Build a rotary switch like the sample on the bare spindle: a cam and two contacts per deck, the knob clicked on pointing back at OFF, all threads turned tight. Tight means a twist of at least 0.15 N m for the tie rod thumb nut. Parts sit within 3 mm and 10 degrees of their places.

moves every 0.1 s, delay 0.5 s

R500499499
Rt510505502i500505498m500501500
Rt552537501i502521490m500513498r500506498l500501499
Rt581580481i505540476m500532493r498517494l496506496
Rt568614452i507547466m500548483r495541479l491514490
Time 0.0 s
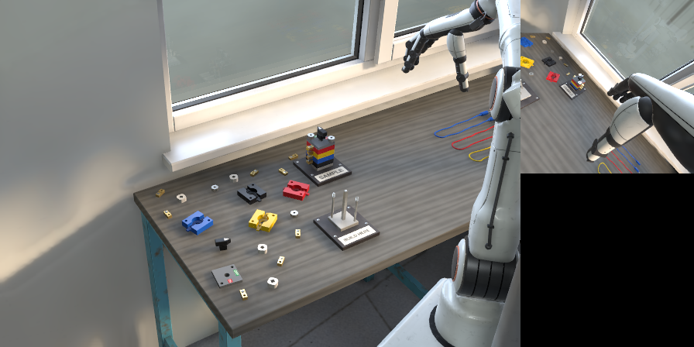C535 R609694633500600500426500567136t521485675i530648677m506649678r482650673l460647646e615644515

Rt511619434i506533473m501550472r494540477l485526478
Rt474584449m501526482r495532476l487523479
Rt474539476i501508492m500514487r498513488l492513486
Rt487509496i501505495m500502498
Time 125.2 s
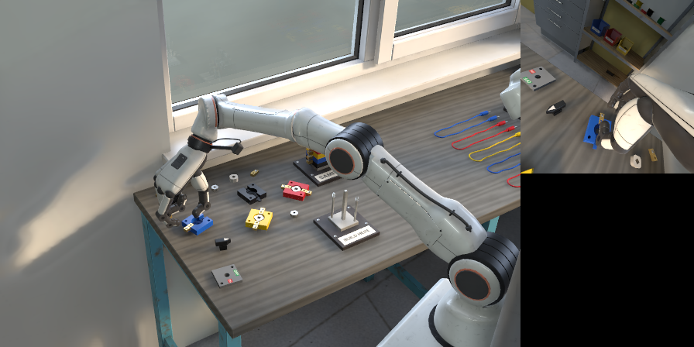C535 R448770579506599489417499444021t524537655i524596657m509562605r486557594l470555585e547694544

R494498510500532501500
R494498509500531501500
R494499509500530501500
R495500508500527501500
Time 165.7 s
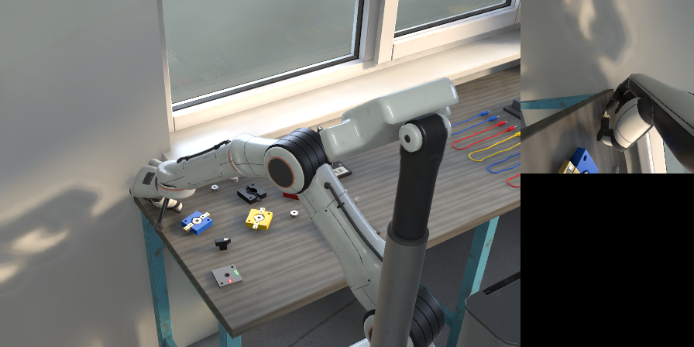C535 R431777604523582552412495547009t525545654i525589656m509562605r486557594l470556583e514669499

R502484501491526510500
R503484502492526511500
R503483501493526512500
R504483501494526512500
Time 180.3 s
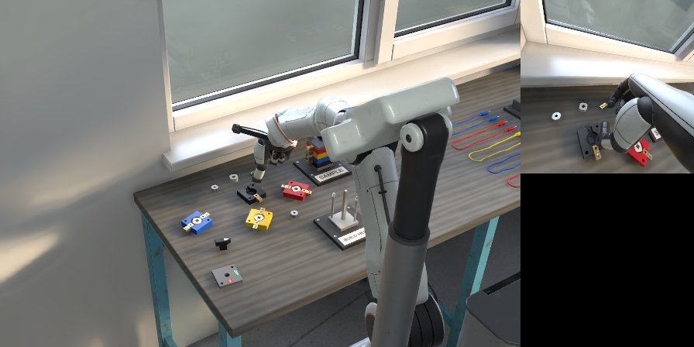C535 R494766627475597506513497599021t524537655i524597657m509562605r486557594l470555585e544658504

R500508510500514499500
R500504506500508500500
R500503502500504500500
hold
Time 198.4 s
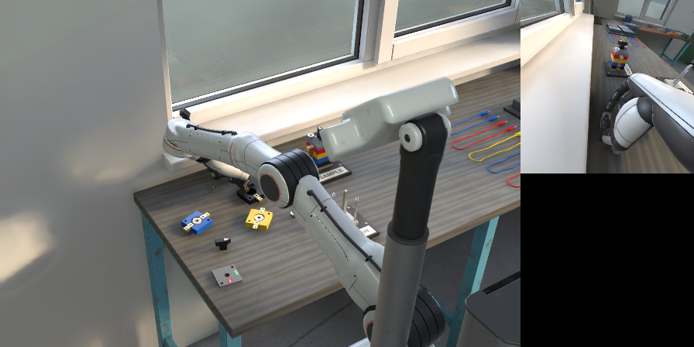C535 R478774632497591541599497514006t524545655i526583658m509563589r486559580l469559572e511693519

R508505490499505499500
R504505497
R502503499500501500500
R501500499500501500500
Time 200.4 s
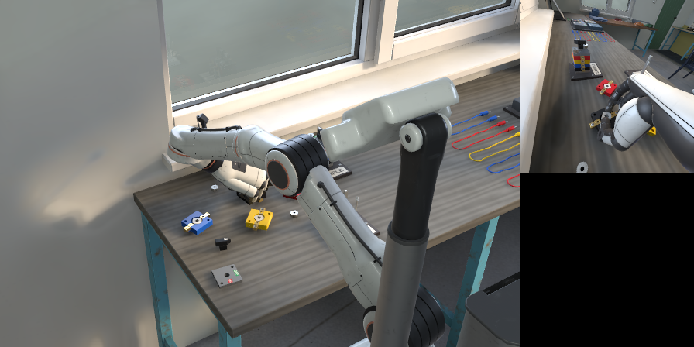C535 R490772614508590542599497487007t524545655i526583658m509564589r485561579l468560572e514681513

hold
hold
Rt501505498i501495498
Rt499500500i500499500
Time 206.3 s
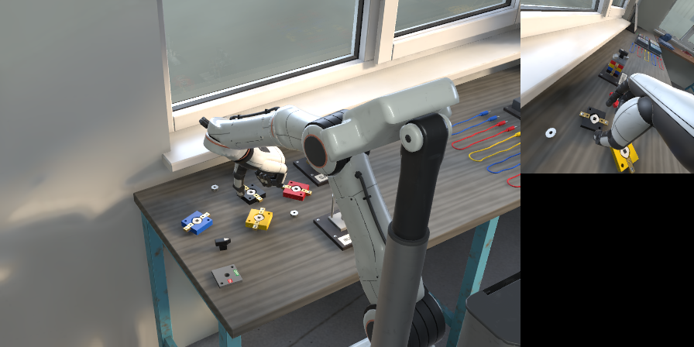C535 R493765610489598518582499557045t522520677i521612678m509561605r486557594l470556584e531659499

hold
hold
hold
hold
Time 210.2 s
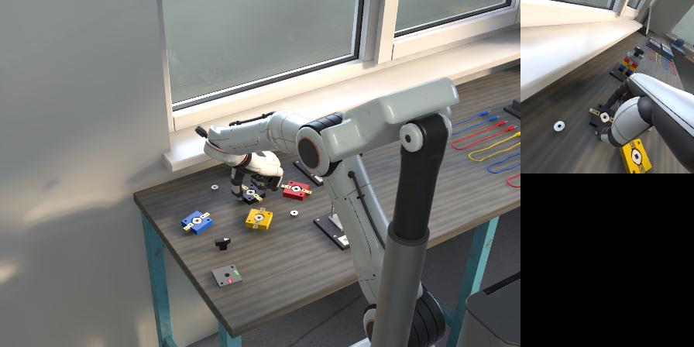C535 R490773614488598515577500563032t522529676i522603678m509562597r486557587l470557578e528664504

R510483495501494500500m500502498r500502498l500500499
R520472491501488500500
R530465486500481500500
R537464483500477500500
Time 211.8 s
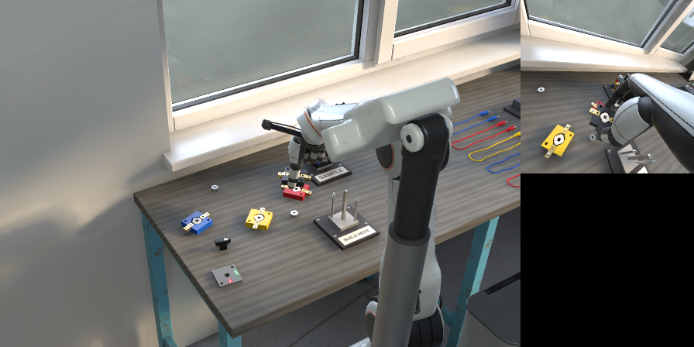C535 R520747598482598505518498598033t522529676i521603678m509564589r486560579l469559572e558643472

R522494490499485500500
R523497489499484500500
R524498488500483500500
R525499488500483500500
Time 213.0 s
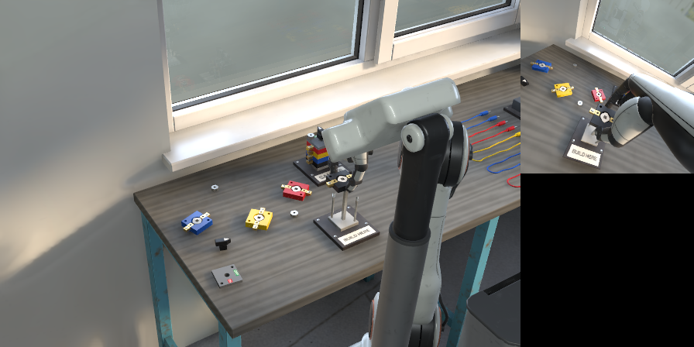C535 R549740584484598494453497588033t522529676i521603678m509564589r486560579l469559572e564642466

hold
hold
hold
hold
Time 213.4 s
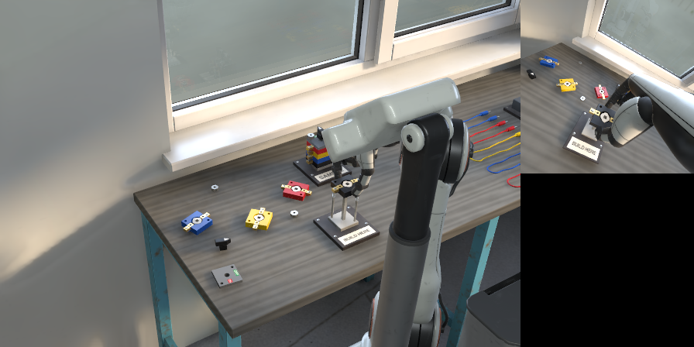C535 R551743583484598492449498586033t522529676i521603678m509564589r486560579l469559572e565642469

hold
R500500499500502500500
R500502498501505501500
R500503498502505502500
R500504499
R500505500
R500505500
R500504499500499500500
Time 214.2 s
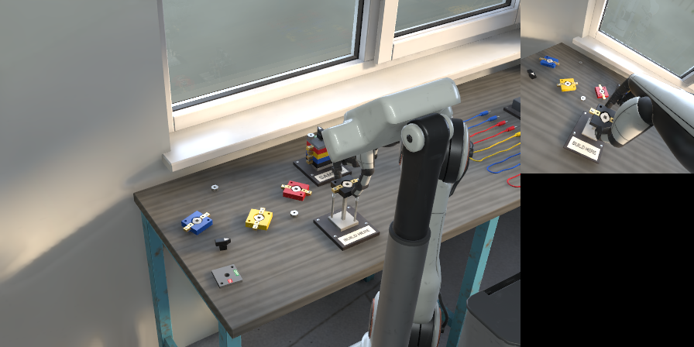C535 R551743583484598492449499586033t522529676i521603678m509564589r486560579l469559572e565642469

R500503499500496500500
R500502499500495500500
R500502500
R500502500
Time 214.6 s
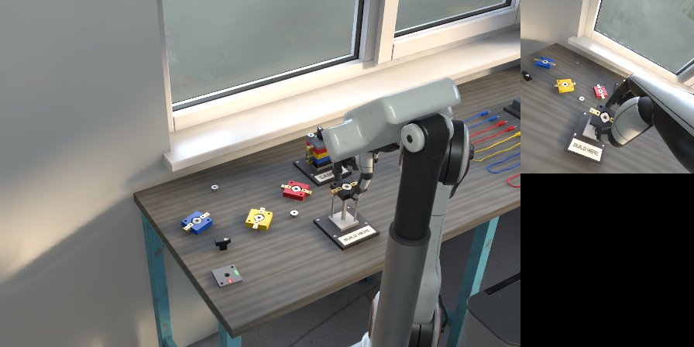C535 R551745583482598494453497588033t522529676i521603678m509564589r486560579l469559572e565642467

R500503500
hold
hold
R501499499
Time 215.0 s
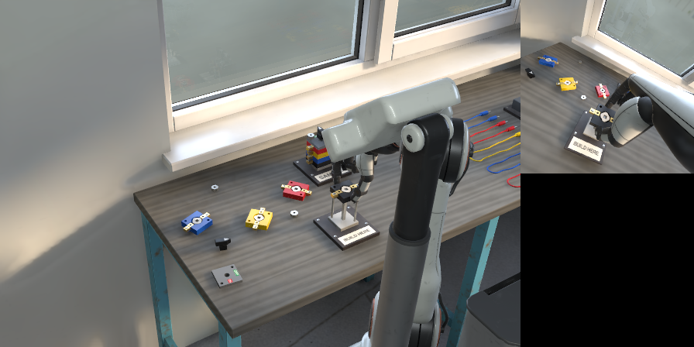C535 R551747582482598493449497586033t522529676i521603678m509564589r486560579l469559572e565642470

hold
hold
R500504499
R500510499
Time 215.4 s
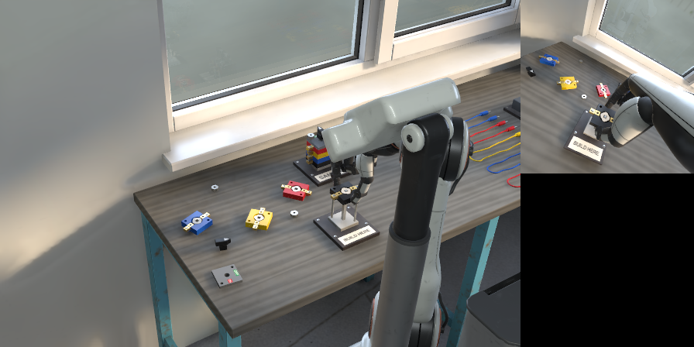C535 R551748583482598493449497586033t522529676i521603678m509564589r486560579l469559572e565643471

R500517500
R500523499
R500527499
R500526499
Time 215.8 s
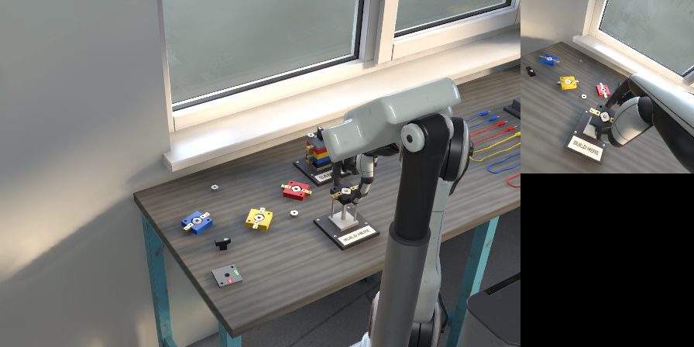C535 R551748583482598493449497586033t522529676i521603678m509564589r486560579l469559572e565643470

R500523499
R500519500
R500512500
R500505499
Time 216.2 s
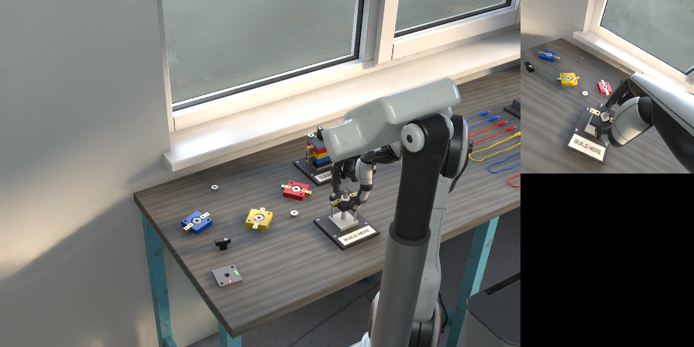C535 R551755583482598493449497586033t522529676i521603678m509564589r486560579l469559572e566643474

R500501499
hold
hold
Rt500507499i501492499
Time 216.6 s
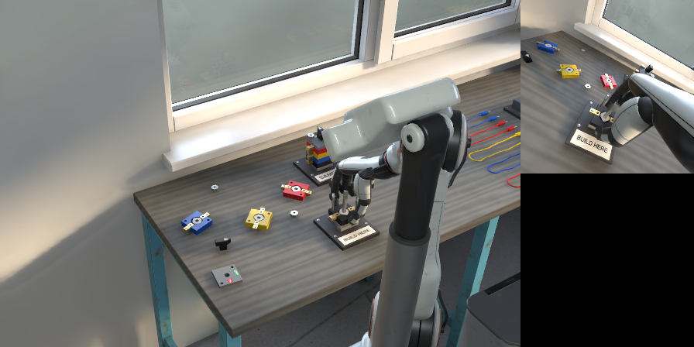C535 R551766583482598493449497586033t522529676i521603678m509564589r486560579l469559572e567645480

Rt500501500i500499500
Rt500499500i500501500
Rt500499500i500501500
Rt500498500i500502500
Rt500497500i500502500
Rt500493500i500507500m500498506r500500504l501498504
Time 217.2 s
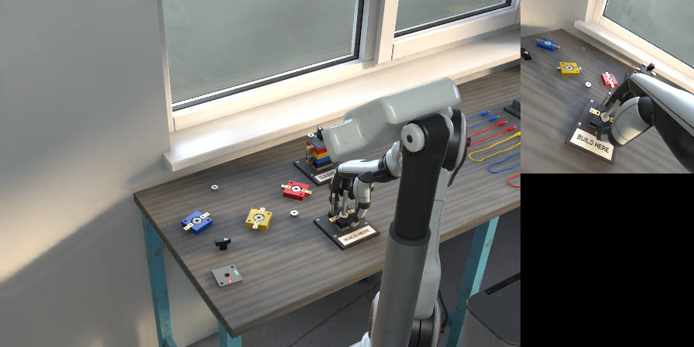C535 R551767583482598493449497586033t522529676i521603678m509564589r486560579l469559572e567645481

Ri500506500m500497510r500498505
Rt500497500m500497511r500498510l501497508
Rt500499500m500500509l500499505
Rm500501506l500500504
Rr500500503l501500502
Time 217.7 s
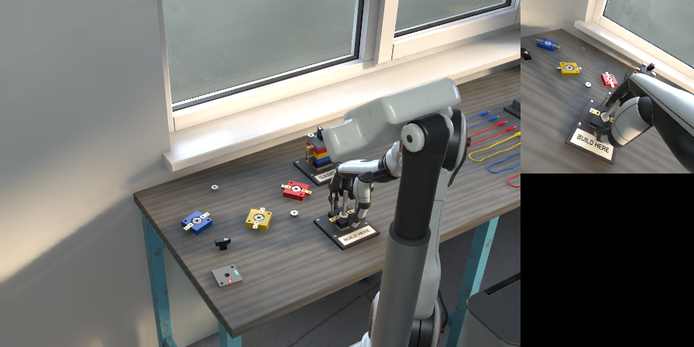C535 R551767583482598493449497586038t522526676i521606678m509564589r486560579l469559572e567645481

Rm500500502r500500503l501499503
Rl501500502
Rr500499502l500500502
R500496499
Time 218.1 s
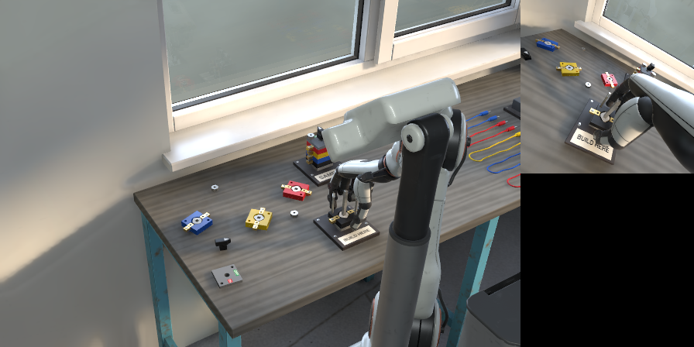C535 R551767583482598493449497586045t522521676i521612678m509561601r486558589l469556580e567645481

R500489499
R500478499
R500467500
R500459500
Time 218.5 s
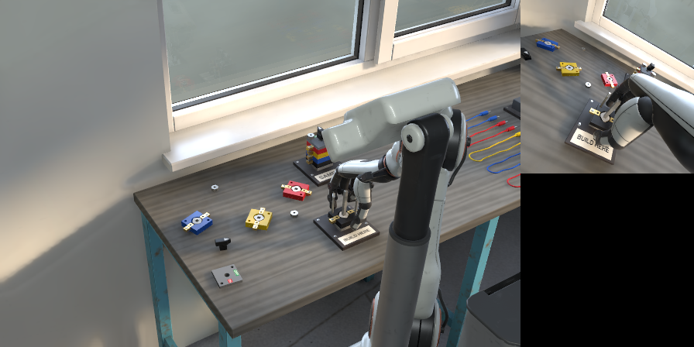C535 R551767583482598493449497586045t521520676i521612678m509562605r486558593l470556583e567645481

R499457500
R492460500499499500500
R481469500499497500500
R468480501499496500500
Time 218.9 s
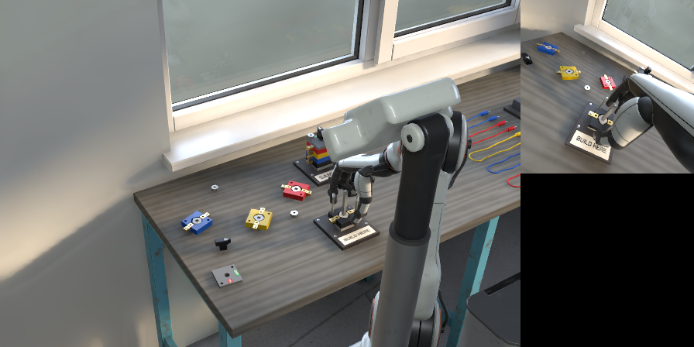C535 R551761583482598493449497586045t521520676i521612678m509562605r486557594l469556584e567644478

R457490502500496500500
R451500503500495500500
R448507502500495500500
R448512502500495500500
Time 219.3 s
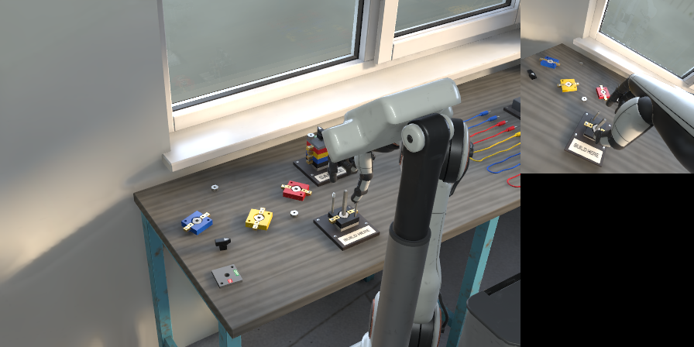C535 R548744583482598493448497585045t522520676i521612678m509562605r486557594l469556584e565642469

R450512502501495501500
R449513502501495501500
R450513501501496501500
R449513502501495502500
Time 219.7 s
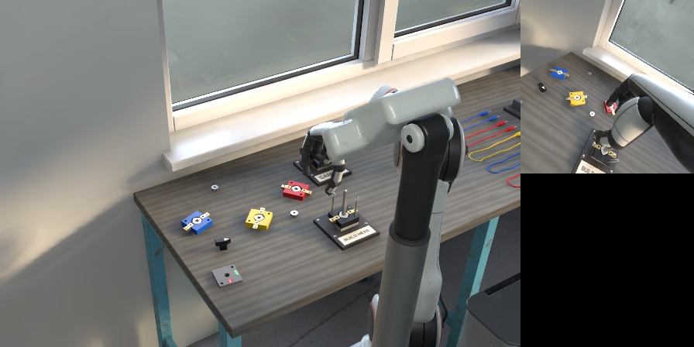C535 R530741584484598491442498582045t522520676i521612678m509562605r486557594l469556584e563642469

R450513502501495502500
R450513502501496501500
R448513502501496501500
R452514502501495501500
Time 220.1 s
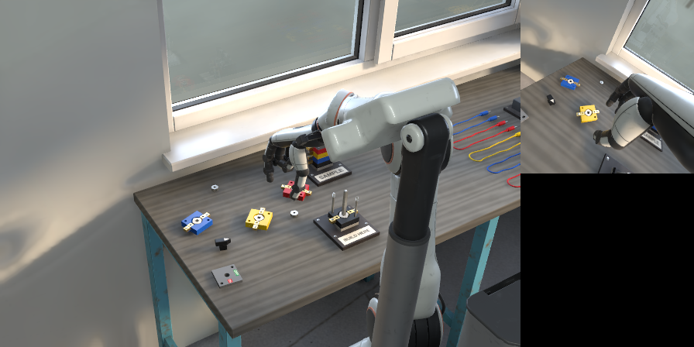C535 R507746585486598489436499577045t522520676i521612678m509562605r486557594l469556584e559644476

R456517502501496501500
R460520501501497502500
R466520501501497502500
R475517501501498501500
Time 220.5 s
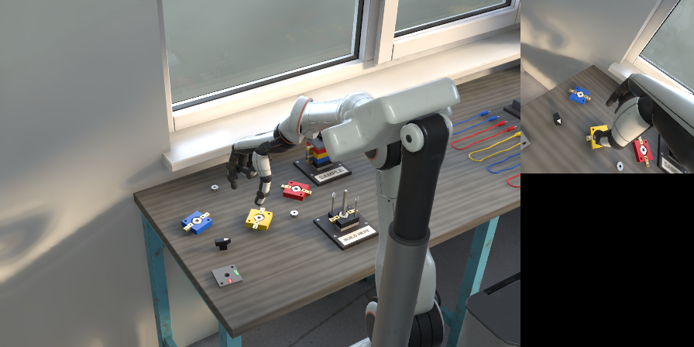C535 R485752586486598488431499572045t522520676i521612678m509562605r486557594l469556584e553646484

R482512501501498501500
R489507500
R495503500
hold
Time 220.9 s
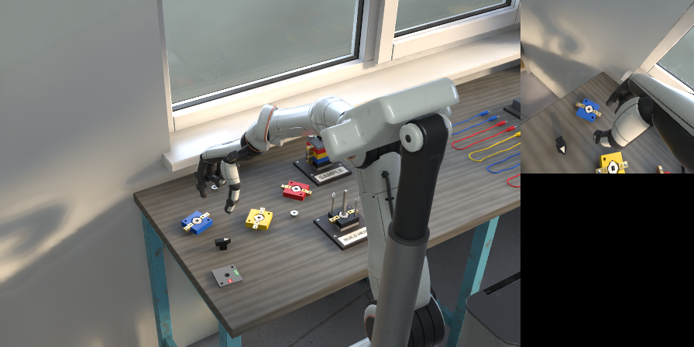C535 R466760587487598487426499567045t522520676i521612678m509562605r486557594l469556584e544651493

R501500500
hold
hold
hold
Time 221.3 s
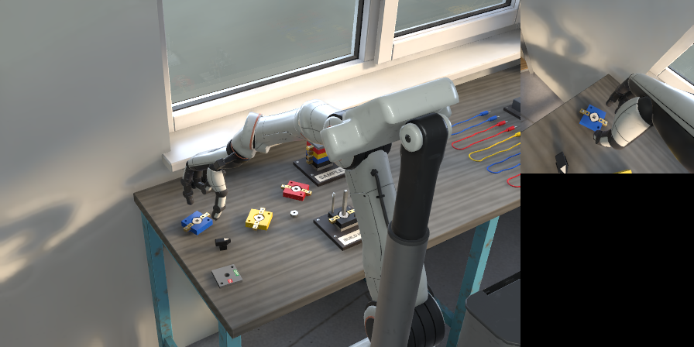C535 R459765587487598487424499565045t522520676i521612678m509562605r486557594l469556584e539655498

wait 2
R498502496
R495504493
R493508490
R493510489
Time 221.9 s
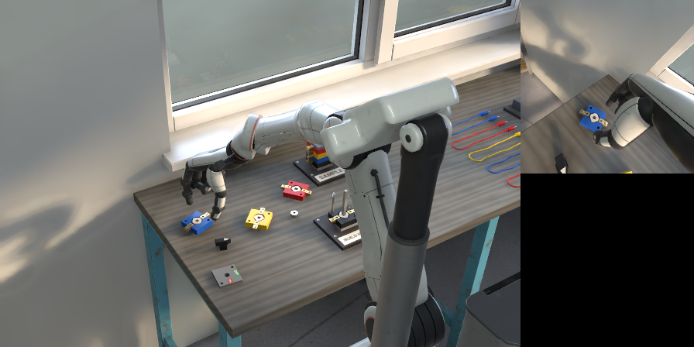C535 R459765588487598488425498566045t522520676i521612678m509562605r486557594l469556584e539655498

R495512492
R498510497
R500508499
R501504499
hold
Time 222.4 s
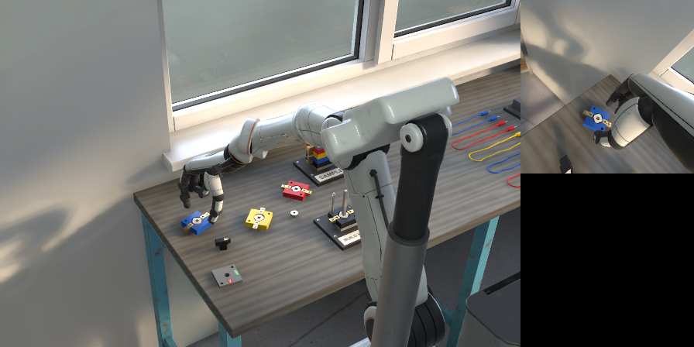C535 R457767585487598488425498566045t522520676i521612678m509562605r486557594l469556584e538655498

R501500500
hold
hold
hold
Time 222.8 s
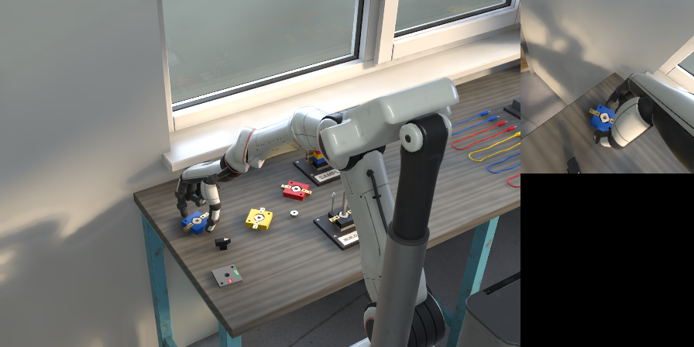C535 R455772583487598488425498566045t522520676i521612678m509562605r486557594l469556584e537656498

Rt499501500
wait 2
Rt499506500i500495500
hold
Ri500495500
Rt500505500i500495500
Ri500495500
Rt500505500i500495500
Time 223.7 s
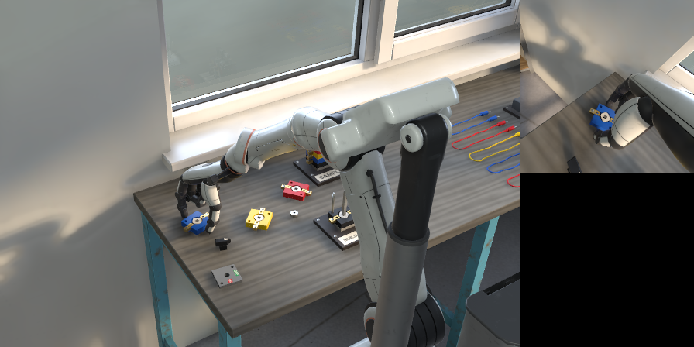C535 R455773583487598487425498566045t522521676i521612678m509562605r486557594l469556584e537656499

Rt500505500i500495500
Rt500506500i500499500
Rt500506499i501495499m500500499r500500499
Rt500511498i501489498m500500496r500500496l501501497
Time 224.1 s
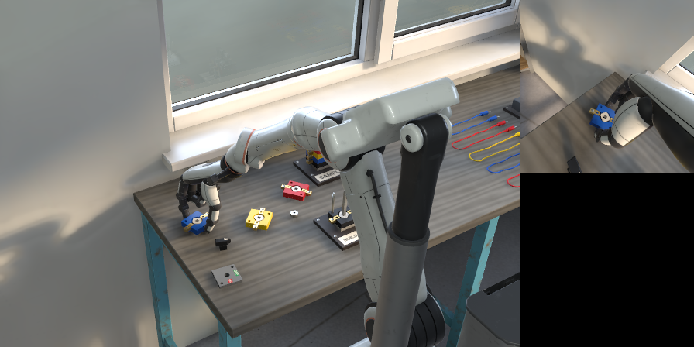C535 R455773583487598487425499566037t522525677i521605678m509562605r486557594l469556584e537656499

Rt501516497i502484497m500499495l501501496
Rm500500495r500500496
Rt501517497m500500495r500500496l501501497
Rm500500496r500500496l501501497
Ri501485497m500500496r500501496l500501497
Rm500500496r500501496l500500497
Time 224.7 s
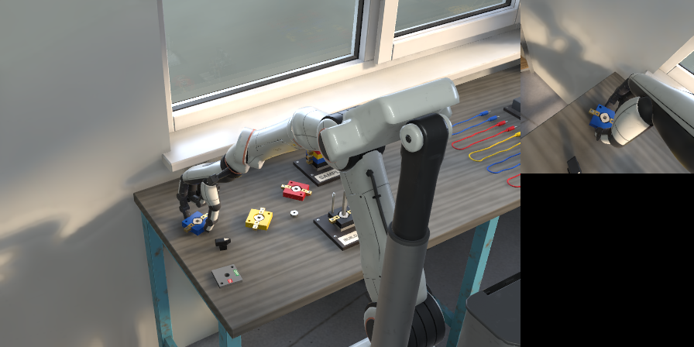C535 R455773583487598487425499566034t522527677i522601678m509562603r486557591l470556582e537656499

Rm500500496r500501496l500501497
Rm500500496r499501496l500501497
hold
R501498499m500502498r499502498l500501498
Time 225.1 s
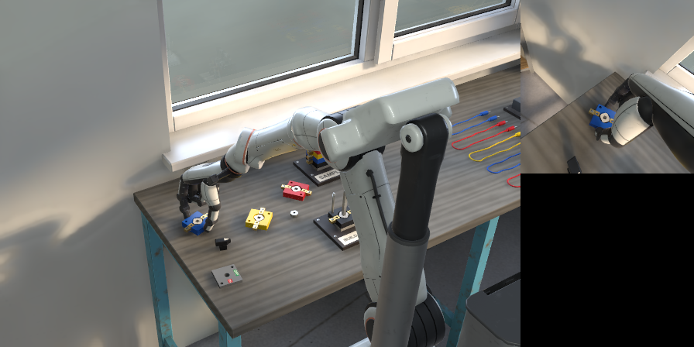C535 R455773583487598487425499566033t522527676i522601678m509562596r486557586l470558578e537656499

R503493499
R512484500500501501500
R525474500500502500500m500501499r500502499l500500499
R536470499500503500500
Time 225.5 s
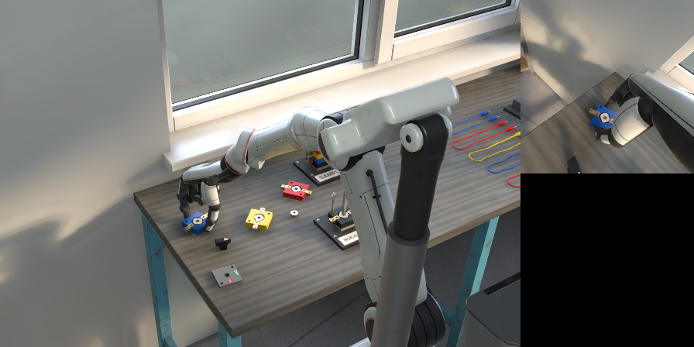C535 R455773583487598487425498566033t522527676i521601678m509562591r486558582l469559574e537656499

R543471499500504500500
R548475500499504500500
R551478500499505499500
R553481500499505499500
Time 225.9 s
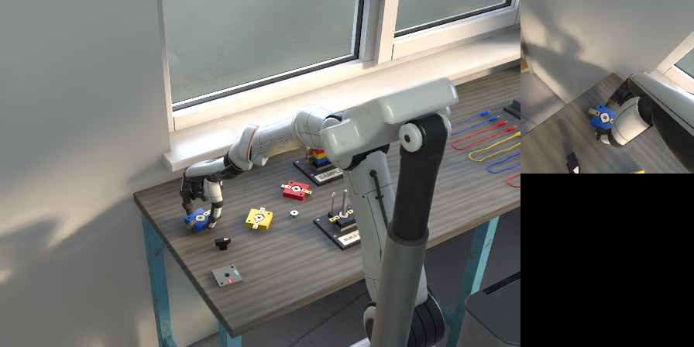C535 R459769583486598488425498566034t522528676i521601678m509564590r486560580l469560573e538655497

R552482499499504499500
R554481499499504499500
R553482499499504499500
R554482500499505498500
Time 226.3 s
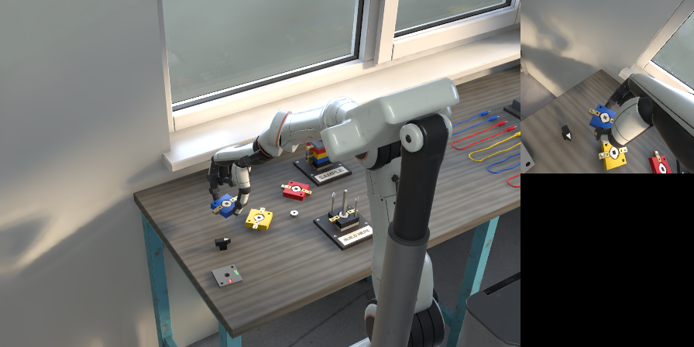C535 R477757583485598489430497571034t522528676i521601678m509564589r486561580l468560572e548648487

R553482500499505498500
R553482500500504499500
R554484499499504499500
R553488499499504498500
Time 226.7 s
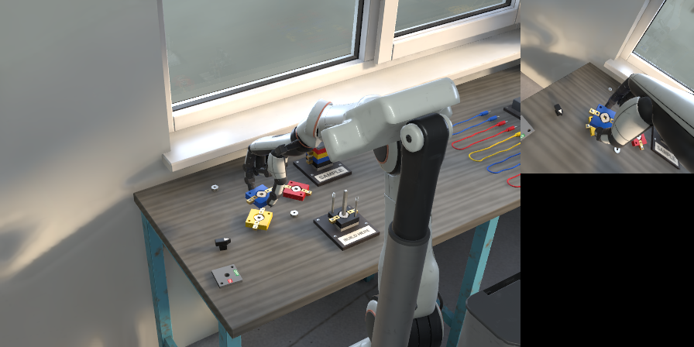C535 R500749583484598490435497576034t522528676i521601678m509564589r486561580l468560572e557644478

R554493500499505498500
R548499500499504499500
R542503500499503499500
R530505500499502499500
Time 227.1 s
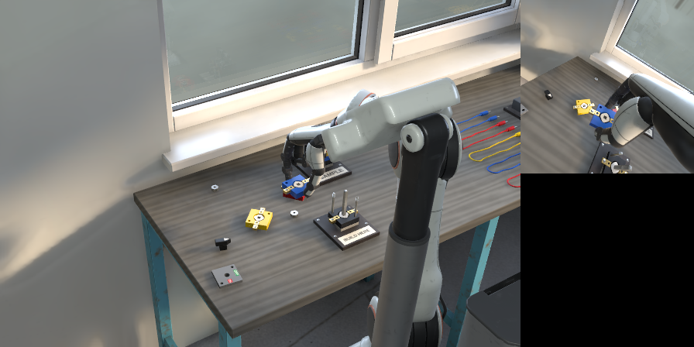C535 R523742583483598492441496581034t522528676i521601678m509564589r486561580l468560572e561642469

R517507500499502499500
R506506500
R502503500
hold
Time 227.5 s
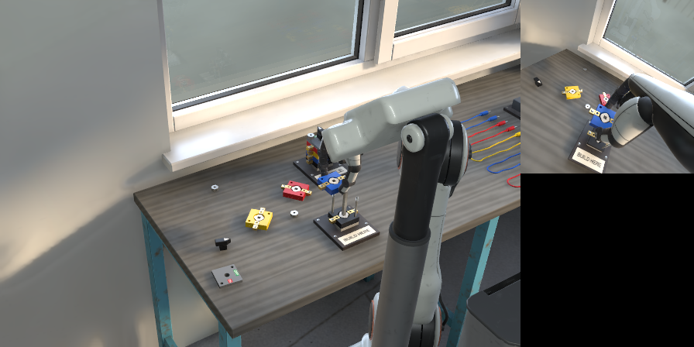C535 R544740582483598493447497584034t522528676i521601678m509564589r486561580l468560572e564642466

R500499499
hold
hold
hold
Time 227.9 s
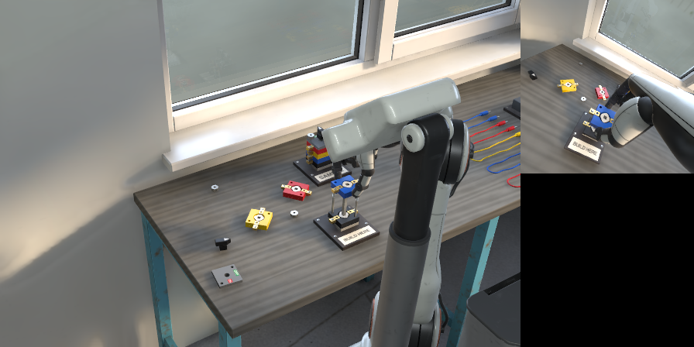C535 R551743582483598492449498586034t522528676i521601678m509564589r486561580l468560572e565642468

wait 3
R500500500500499500500
R499502501501498500500
R499503501
R499504500
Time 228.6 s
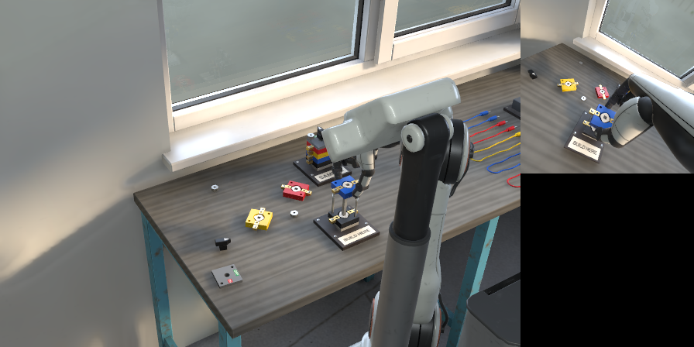C535 R551743582484598492448498586034t522528676i521601678m509564589r486561580l468560572e565642468

R500504500
R501504499
R501504499
R500503499500501501500
R500502500500502501500
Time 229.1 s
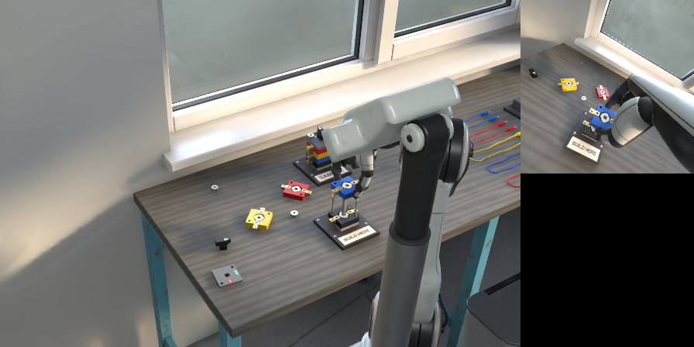C535 R551744583484598493447498585034t522528676i521601678m509564589r486561580l468560572e565642469

R500502500
R500503499
R500503499
R500502499
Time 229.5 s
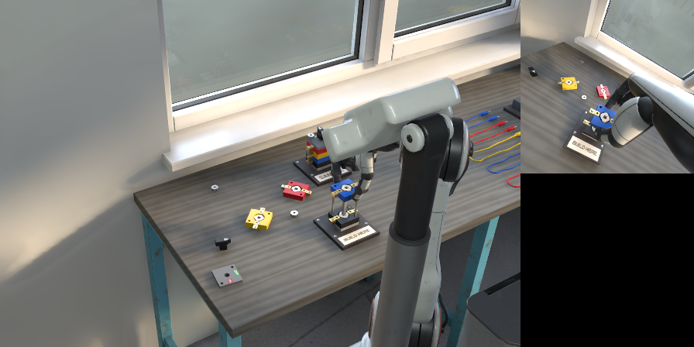C535 R551746583484598493447498585034t522528676i521601678m509564589r486561580l468560572e565642470

hold
hold
hold
R500505500
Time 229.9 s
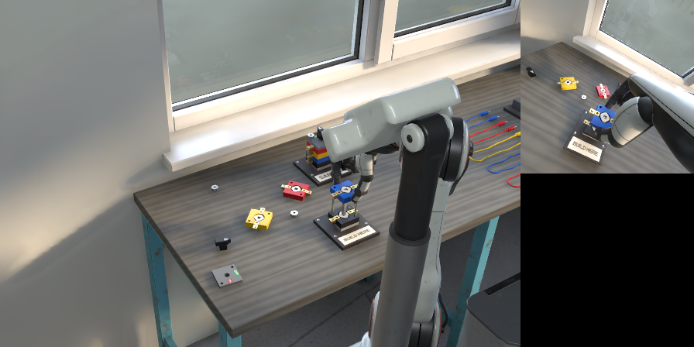C535 R551747583483598493448497586034t522528676i521601678m509564589r486561580l468560572e565643470

R500511500
R500519499
R501525499
R501526499
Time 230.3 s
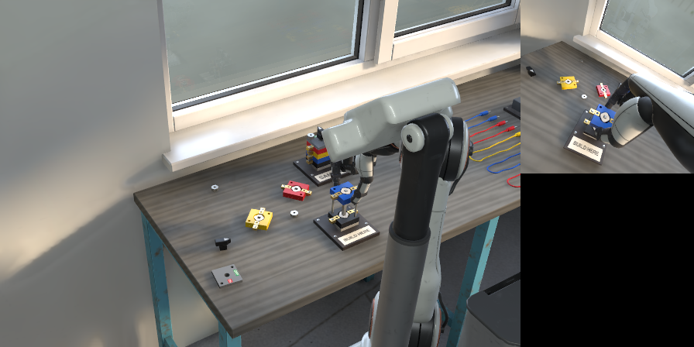C535 R551748583483598493448497586034t522528676i521601678m509564589r486561580l468560572e565643470

R500523499
R500515499
R500507500
hold
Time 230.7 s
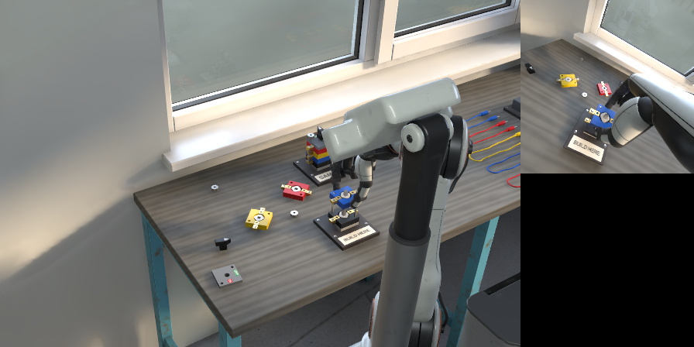C535 R551753583483598493448497586034t522528676i521601678m509564589r486561580l468560572e566643473

R500500499
R500499499
hold
Rt500512499i502488498
